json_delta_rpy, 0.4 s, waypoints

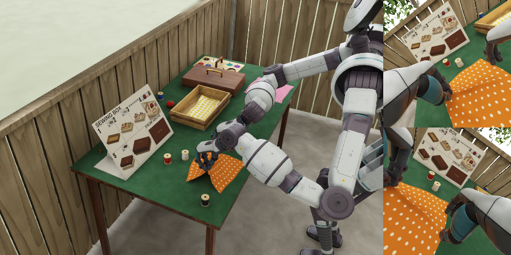R 586 319 60, 0 4 -100, 100 0 0, 50, tips 21 23 153, 30 93 155, 6 94 154. L 589 510 90, -1 0 -100, -100 -1 1, 0, tips 20 -51 153, 31 -62 154, 6 -61 154. Base. Camera 118 1625 1158, 36 -73 -58, -89 -45 1

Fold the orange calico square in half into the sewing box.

{"right": {"position": {"x": 0.1, "y": 2.3, "z": -3.8}, "rotation": {"roll": -0.5, "pitch": -0.1, "yaw": 0.0}, "grip": 0.45, "thumb": {"thumb_x": 0.0, "thumb_y": -2.0, "thumb_z": 0.0}, "index": {"index_x": 0.0, "index_y": 0.9, "index_z": 0.0}, "middle": {"middle_x": 0.0, "middle_y": 1.4, "middle_z": 0.0}}, "left": {"position": {"x": 0.1, "y": 0.2, "z": 0.0}, "rotation": {"roll": 0.7, "pitch": -0.1, "yaw": -0.2}, "thumb": {"thumb_x": 3.8, "thumb_y": -22.0, "thumb_z": -8.7}, "index": {"index_x": -1.7, "index_y": 14.2, "index_z": -6.1}, "middle": {"middle_x": 0.4, "middle_y": 5.1, "middle_z": -3.0}}, "base": {"forward": 0.0, "left": -0.1, "turn_left": 0.0}}
